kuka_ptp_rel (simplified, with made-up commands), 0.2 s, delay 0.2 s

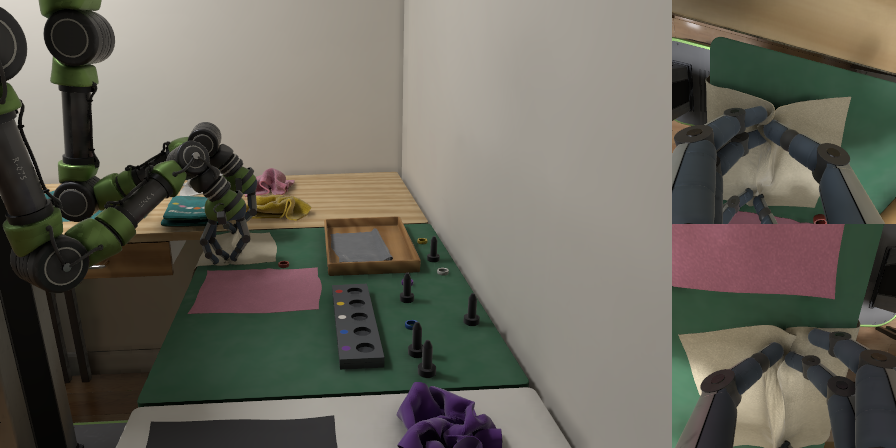R joints -50 2 115 -26 -86 -142, 392 73 18, -1 0 -100, -99 -12 1, 12, tips 0 -9 146, 12 31 147, -12 8 148. L joints -2 -15 134 -7 -80 -171, 405 222 35, 0 0 -100, 99 14 0, 0, tips 0 -10 139, 12 -24 145, -12 -22 145. Torso joints 555. Base. Camera 589 -1149 509, 4 94 -33, 100 -5 -2

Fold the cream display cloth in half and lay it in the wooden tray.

R: GRIP(0.0)
R: SET_thumb({thumb_x 0.0, thumb_y 11.3, thumb_z -6.3})
R: SET_index({index_x 0.0, index_y -9.5, index_z -2.1})
R: SET_middle({middle_x 0.0, middle_y -9.1, middle_z -4.0})
